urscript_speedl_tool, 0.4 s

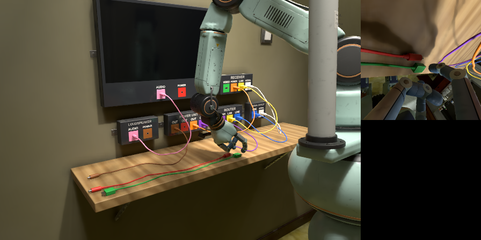R 207 342 981, 52 78 36, 64 -63 44, 39, tips 0 28 102, 23 13 147, -23 13 147. Base. Camera 1171, 0 22 98, 100 1 0

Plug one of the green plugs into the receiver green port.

speedl(in_tool([0.001, -0.013, 0.017, 0.00, -0.05, 0.06]), a=5)
rq_move(186)
set_thumb([0.000, 0.000, 0.000])
set_index([0.000, 0.000, 0.000])
set_middle([0.000, 0.000, 0.000])
set_base([0.000, 0.000, 0.000])
